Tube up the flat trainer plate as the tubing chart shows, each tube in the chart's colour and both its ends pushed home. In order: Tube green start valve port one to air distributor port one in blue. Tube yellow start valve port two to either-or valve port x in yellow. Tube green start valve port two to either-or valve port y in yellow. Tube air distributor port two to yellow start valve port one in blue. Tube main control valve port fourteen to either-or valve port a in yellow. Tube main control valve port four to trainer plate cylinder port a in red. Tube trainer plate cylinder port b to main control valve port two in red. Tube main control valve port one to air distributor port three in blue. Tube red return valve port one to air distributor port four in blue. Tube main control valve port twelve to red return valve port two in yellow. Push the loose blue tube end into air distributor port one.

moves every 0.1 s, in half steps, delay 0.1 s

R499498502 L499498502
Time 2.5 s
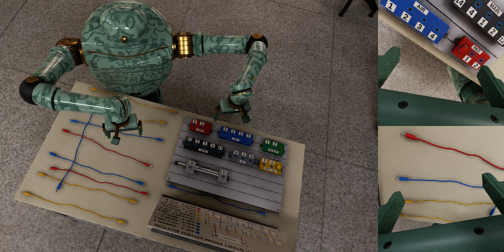C565 R455761355500600500401500486110e385713373 L563769383499600500401499485110e588728449

R499494502 L499494502
R499486502e500482507 L499486502e500492500
R501474503e503468514 L499474502e499482502
R501462506498500499500e503460517 L499462504498500499500e498474503
R499454504e503456517 L499454504e496468502
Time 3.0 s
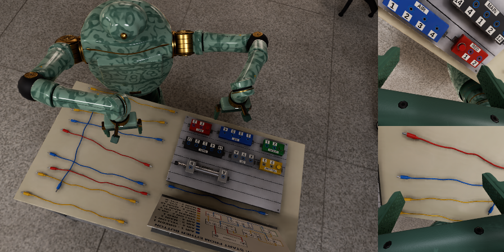C565 R455756356500600499401500486110e385707376 L563763383500600500401500485110e587724449

R499452502e505454518 L499454502e496460502
R499460502e506458516 L499460502e496460502
R500466500e505462513 L499464502e498464503
R500462500e505460513 L500460500e496462502
R499460502e505460513 L500460500e495460504
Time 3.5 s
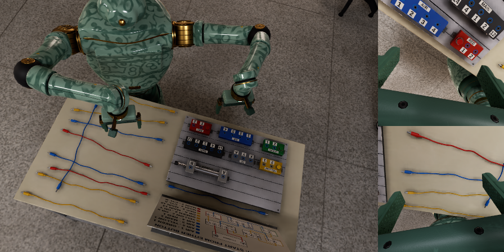C565 R455745356500600499401500486110e386697380 L562752384500600500401500485110e586715449

R499464502e504464512 L499464502e497464505
R500466500e505464511 L499466502e498466503
R500462500e507460512 L500462500e496462502
R501462503e507462512 L500462500e496460502
R499466502e505464511 L499464502e496464502
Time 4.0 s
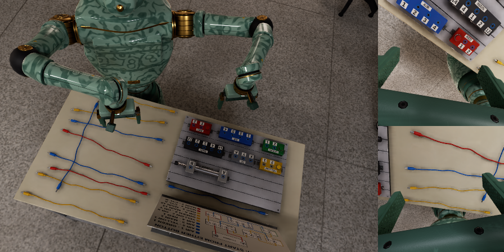C565 R455734356500600499401500486110e388684384 L563741383500600500401500485110e585702450

R500464500e505464511 L499464502e498466503
R500462500e506464509 L500464500e496464502
R500464500e506462509 L500464500e496462502
R499464502e506460509 L498462499e496462502
R499462502e506460509 L498462499e497462501
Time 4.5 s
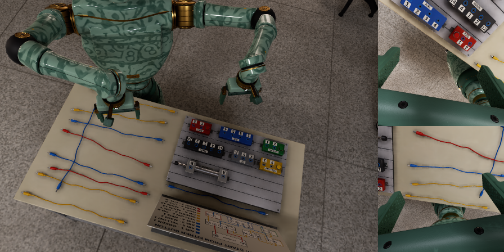C565 R455725356500600499401500486110e389675386 L563732383500600500401500485110e584694450

R500462500500500500500e506462509 L500464500e496462502
R500470500e507466507 L500468500e497466501
R500480500e505472503 L500478500e498474499
R499490497500500500500 L498490499502500501500
hold
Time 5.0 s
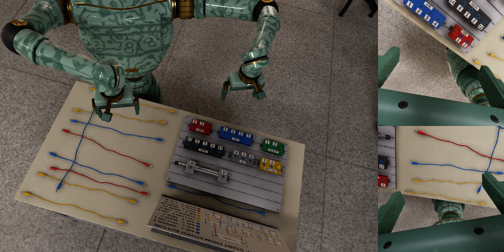C565 R455717356500600499401500486110e390665388 L563724383499600500401500485110e583684450

L500500500
hold
hold
hold
R499500502
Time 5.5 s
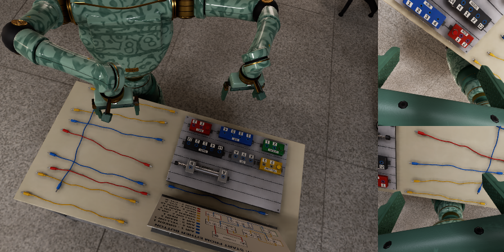C565 R455717355500600500401500486110e390665388 L563724383499600501401499485110e583684450

R502502501501502498500
R504502501502502494500
R504504501502504489500e490498500
R506506502503506488500
R510506500504508483500e484504499
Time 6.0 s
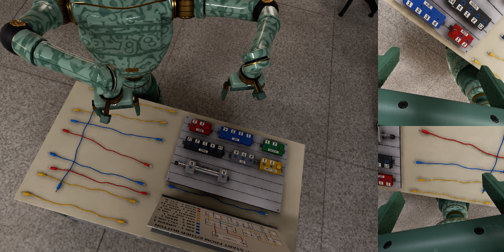C565 R456718355505600501401505489110e389666388 L563724383499600501401499485110e583684450

R514508500505512479500e478504500
R516508501507516476500e474506499
R519508501509518472500e471508500
R522504500510520468500e468508500
R524498500513526463500e463510501
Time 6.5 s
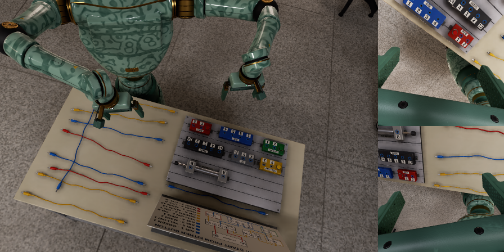C565 R460721355528596505404528503110e383667388 L563724383499600501401499485110e583684450

R525494495517532461500e460512502
R526488491519536458500e460514502
R523482487523542455500e455514506
R519476479528548452500e452518506
R513468467531552448500e451520508
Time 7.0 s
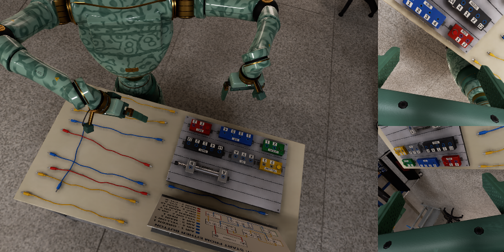C565 R467718352565576505429557542110e373670388 L563724383499600501401499485110e583684450

R501466457533558448500e446522512
R487464445538564448500e448522513
R470466434543568447500e448520515
R453474424546572447500e447526517
R429486415546576447500e449528518
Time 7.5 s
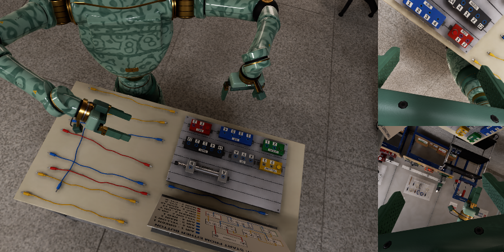C565 R464709337589539478499551586110e359676391 L563724383499600501401499485110e583684450

R405500413548580448500
R383518415551584450500
R364540426553586451500
R346558441550588455500
R333578461549588461500
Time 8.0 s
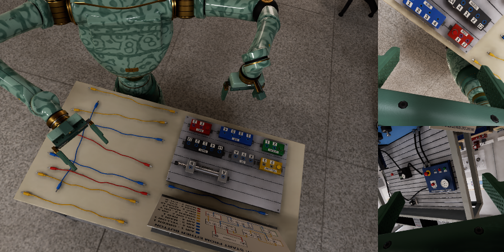C565 R433715315564524427576491564110e345683397 L563724383499600501401499485110e583684450

R328594486548588465500
R326606514548590470500
R330608543545588477500e464520536
R337606568542584485500e470518533
R349594586538578490500e471520536
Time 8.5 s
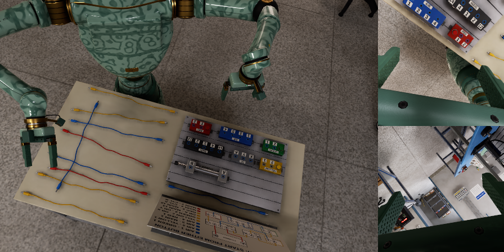C565 R386742317503550414586455477110e332690407 L562724383499600501401499485110e583684450

R365582599536574498500
R378564603533566505500
R393546604528558509500
R406526598523552513500
R417512589520544516500
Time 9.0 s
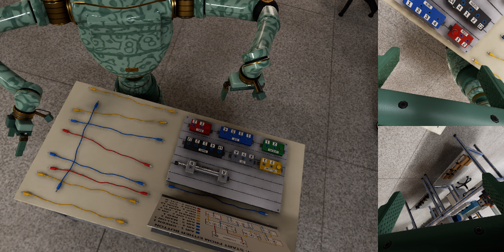C565 R349761347453571448549473417110e323696419 L563724383499600501401499485110e583684450

R430502578518538520500
R439494568515532520500
R448488559513526521500
R456484550509520518500
R463482540509516516500
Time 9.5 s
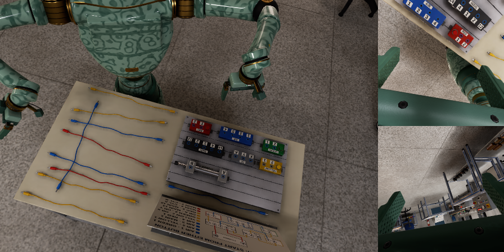C565 R333760365430566473527491404110e320698424 L563724383499600501401499485110e583684450

R467482533509512516500
R475482526507510515500
R481484521504508512500
R484488516503504509500
R488492511503502507500
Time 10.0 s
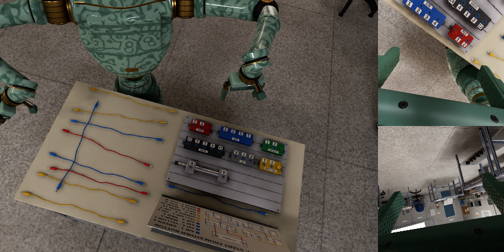C565 R326756372421559483520498402110e319698426 L563724383499600501401499485110e583684450

R492494509502502504500
R497496505501502503500
R499498502
hold
hold
B500501499
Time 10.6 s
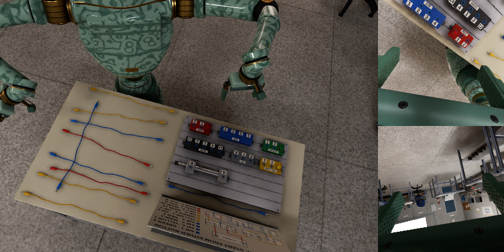C565 R325755373419557484519500402110e319699427 L563724383499600501401499485110e583684450

B502506497
B505514493
B508522488
B510530484
B513538479
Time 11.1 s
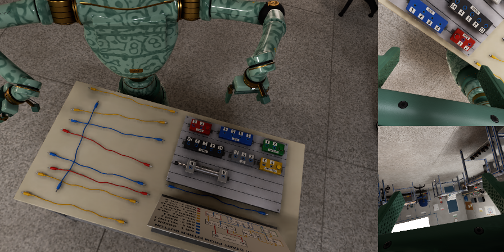C565 R331755376419557487515500401110e327699430 L569724377500600501401500488110e592684443

B516544475
B518550473
B520555470
B522559468
B523562466
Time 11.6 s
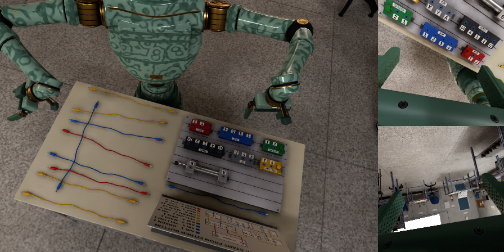C565 R350755382418557496505500400110e352699437 L587724358500600501400500499110e616684421

B523564465
B523564466
B523562466
B522560467
B521557469
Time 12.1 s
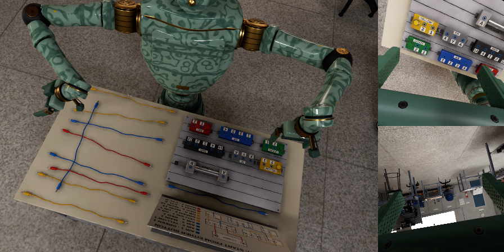C565 R372755387418557506493500400110e378699441 L604724334499600501401499511110e639684396

B519553471
B517548474
B515542477
B512534481
B509526486
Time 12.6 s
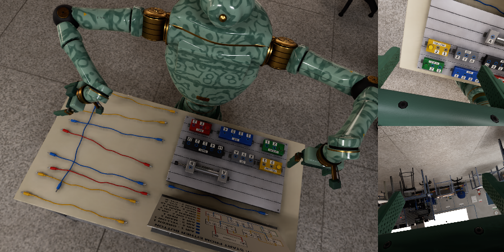C565 R391755389419557514482500402110e403699442 L617724312499600501402499521110e658684370

B506519490
B503510495
hold
hold
hold
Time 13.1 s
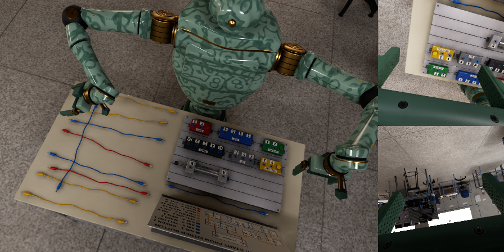C565 R396755389420557516480500402110e411699441 L619724307500600501403499524110e663684361

hold
hold
hold
Re499514504 Le500498500
Re502522508
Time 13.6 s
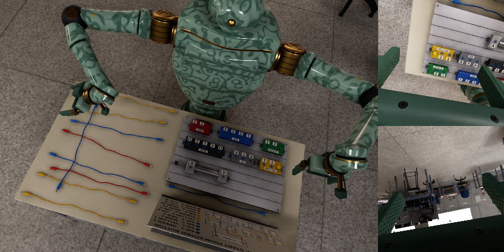C565 R396755389420557516480500402110e411700442 L619724307500600501403499524110e663684361

hold
Re501516506 Le500498500
hold
Re501516506
hold
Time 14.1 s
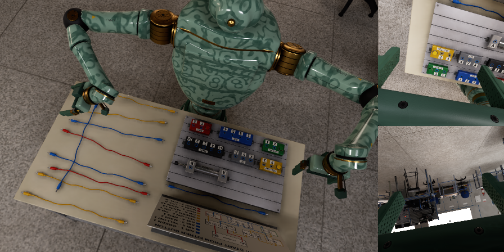C565 R396755389420557516480500402110e411704443 L619724307500600501403499524110e663684362

Re502512504
Re504518505
hold
Re502514504
hold
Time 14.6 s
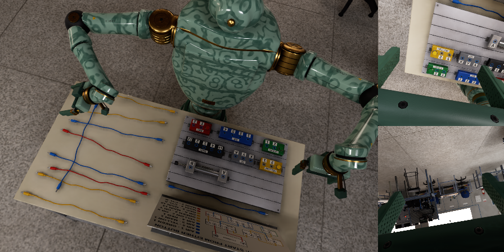C565 R396755389420557516480500402110e411708445 L619724307500600501403499524110e663684362

Re502516504
hold
hold
hold
hold
R516504499496500488500 L496516495506512499500
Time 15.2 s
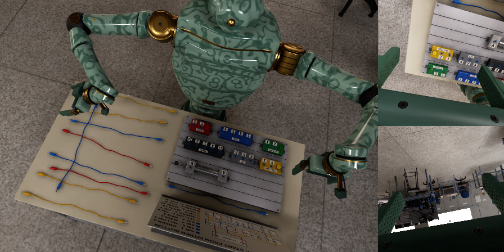C565 R396755389420557516480500402110e411710445 L619724307500600501403499524110e663684362

R534508497493502471500 L489536488511526495500
R551512493491502457500 L482554480515538493500
R564518491488502446500 L480566476518548491500
R572520491487502440500 L478572475521554487500
R574520490487502438500 L475574476519554484484
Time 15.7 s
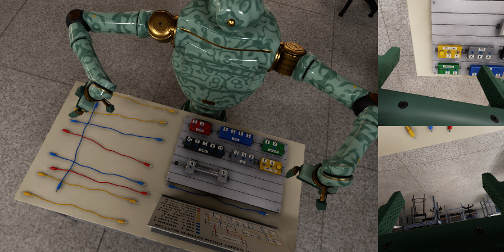C565 R406758388441580513479500402110e411707447 L616735303506599512413500550110e656687353

R576520491485502437500 L475578476517556482500
R576520491484502435500 L479578478515556481484
R576520491484502435500 L480578479512556479500
R576520491484502435494 L482578480509556477484
R576520491482502437500 L482580483506556477500
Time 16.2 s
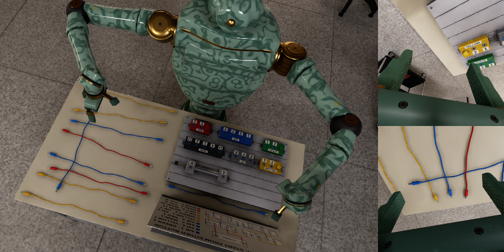C565 R429764385502600500477500403110e412702456 L610759296535592518455499589064e635700339

R576520491484502438479 L484582484504556476484
R568518493485502444500 L486582485503556475500
R556516492485502451484 L486582488498556474484
R543512493489502466500 L490582490495556475500
R534508497495502479500 L492580494494556477500
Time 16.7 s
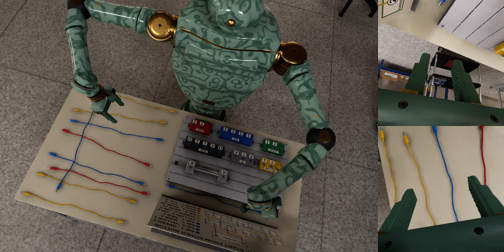C565 R447770382550585487475500403071e413701458 L606782292560580496507499600030e624717337

R520504499 L493574495492552480500
L495564497491544484500
L498550499492528490500
L500536500496516495500
L498520499
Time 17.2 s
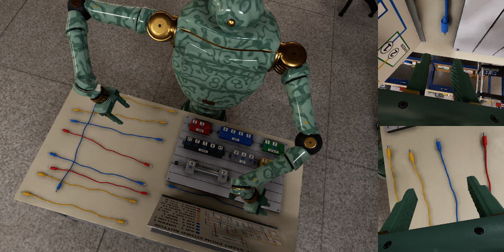C565 R451770382555582485474500403071e413701458 L605800291566569469543499590030e623728340

L500506500497502501500
hold
hold
hold
hold
L501510496500500500489
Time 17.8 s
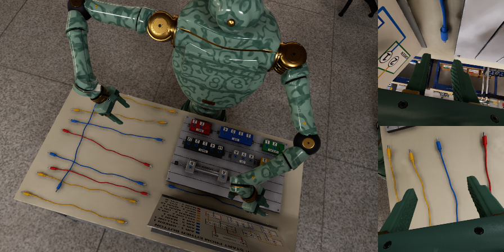C565 R451770382555582485474500403071e413701458 L605802290565568467545500589030e623728340

L500522490502502501500
L500528493
L501528496500500500500
L500524500
L499518502
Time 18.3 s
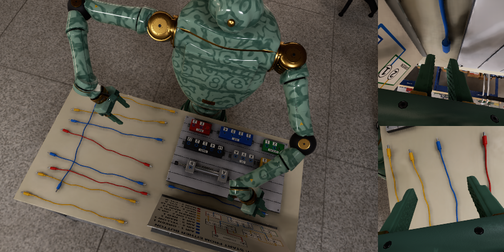C565 R451770382555582485474500403071e413701458 L605808289565568467545500589019e619732341

L500514500
L500512500
L500510500
L498510499
L499508497
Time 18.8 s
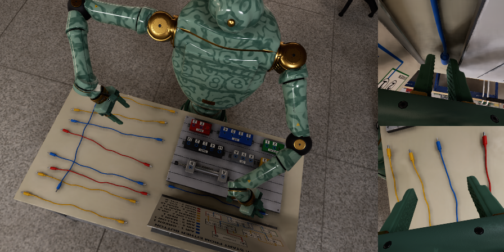C565 R451770382555582485474500403071e413701458 L605812289565568467546500589019e618734341

L501504498500500500481
hold
hold
hold
L497500501
L484490506
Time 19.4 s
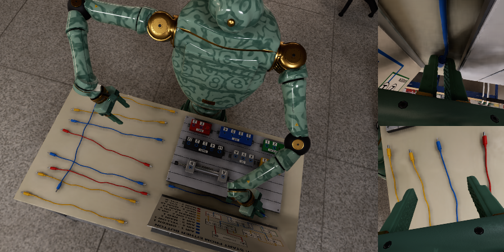C565 R451771382555582485474500403071e413701458 L605813288565568467545500589010e617735341

L465476515501500503500
L444460529505500511500
L429450541511500520500
L421444552515498525500
L415442563516498526500
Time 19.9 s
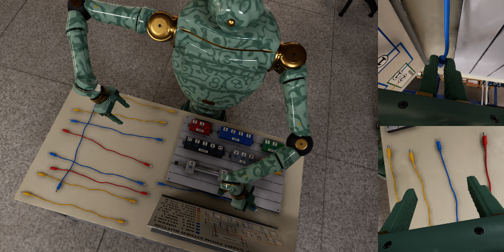C565 R451770382555582485474500403071e413701458 L588802297555578471546501589010e617729339

L414440569516500526500
L416440573515500525500
L418442577515498525500
L419442580516498526500
L420440581517500524500
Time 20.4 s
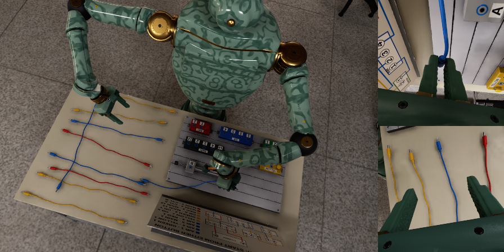C565 R451771382555582485474500403071e413701458 L566787314536591481546501589010e616722337

L422440582516500523500
L422440582515498525500
L422438582516498526500
L423434581516502526500
L421432577515508525500
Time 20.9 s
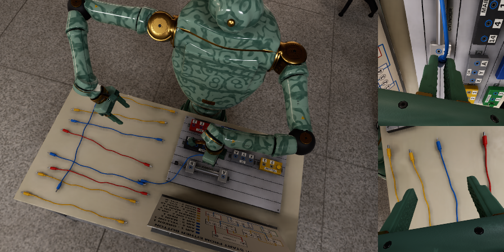C565 R451771382555582485474500403071e413701458 L544771336513599493546500589010e609713334

L415430561511534515500
L411428546504562505500
L409426534497574498500e402466515
L410426528492574494500e398464525
L414426523486572495500e403462533
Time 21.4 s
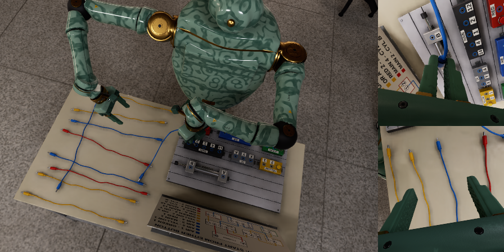C565 R451771382555582485474500403071e413701458 L517749350505600494585499552010e584702337

R503500499 L418426521485572497500e415468536
R508508488 L422428515488572499500
R515516474 L428430506492570502500
R524526458498498499500 L435432496496568502500e458474529
R529536447 L440432488499566502500e462464530
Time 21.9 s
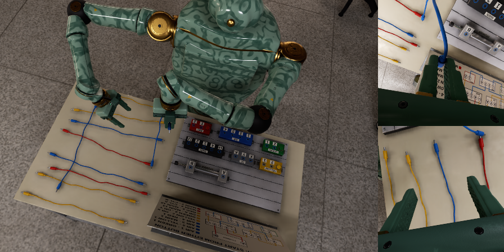C565 R454774377556582485475500403071e412707452 L496729352499599484599499486010e564693346

R530544445500498500500 L448434481499562502500e471464528
R528548449500498500500 L455436477498560503500e479470524
R524550458500498500500 L464442475499558504500e481476521
R517548468 L473452476501554503500e484474520
R510538482e505520475 L482470488499544502500e492480512
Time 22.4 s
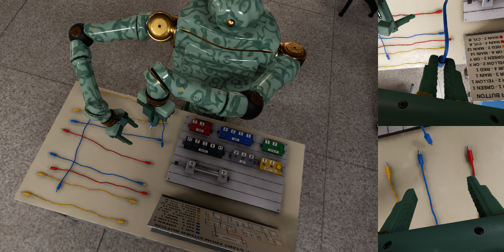C565 R461788364557582487477501403071e413720437 L484712346489599488575500434010e557685354

R505528493499500502500 L490490500499532502500e498498503
R501514498 L497496505499516502500
L499500502
hold
hold
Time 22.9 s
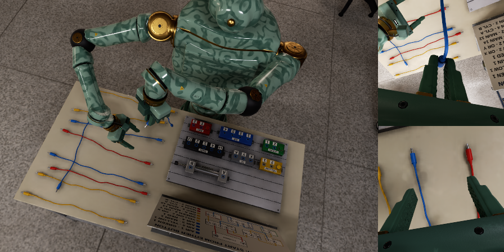C565 R461792363556582487478500403071e413721436 L482711346487599489564500423010e556684355

hold
hold
R502498501
R502496501 L503498502
hold
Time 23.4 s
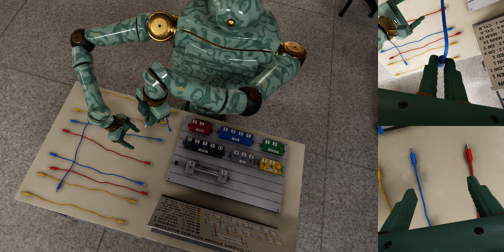C565 R461792363556582487477500403071e413721436 L483711346487599489565500424010e556684354

hold
hold
R500500500
hold
hold
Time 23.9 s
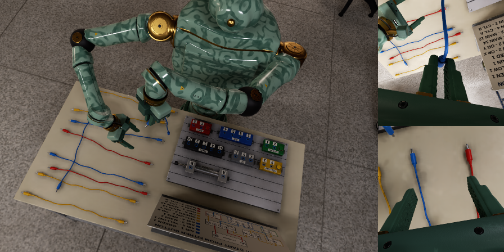C565 R461791363556582487477500403071e413721436 L483711346487599489565500424010e556684354

hold
hold
hold
hold
hold
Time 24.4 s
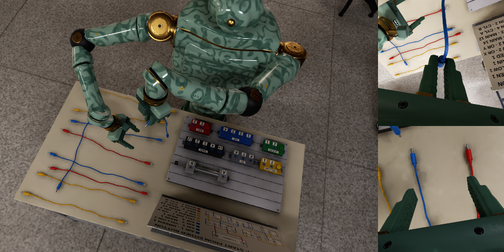C565 R461792363556582487477500403071e413721436 L483711346487599489565500424010e556684354

hold
hold
hold
hold
hold
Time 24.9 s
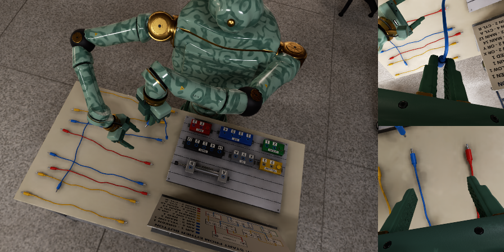C565 R461792363556582487477500403071e413721436 L483711346487599489565500424010e556684354

hold
hold
hold
hold
hold
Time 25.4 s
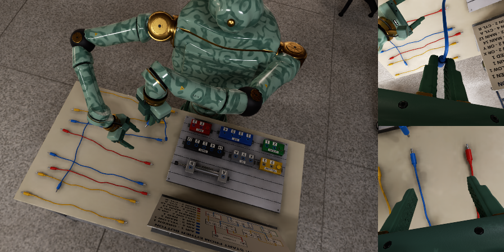C565 R461792363556582487477500403071e413721436 L483711346487599489565500424010e556684354

hold
hold
hold
hold
hold
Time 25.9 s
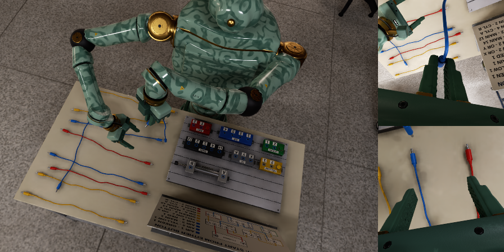C565 R461792363556582487477500403071e413721436 L483711346487599489565500424010e556684354

hold
hold
hold
hold
hold
